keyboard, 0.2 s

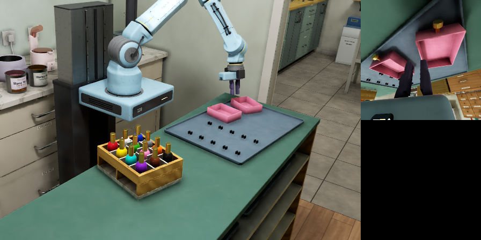R 283 565 1596, 12 97 -23, 88 0 47, 16. Base. Camera 1524, 3 41 91, 100 -7 0

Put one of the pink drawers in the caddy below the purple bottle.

> f2
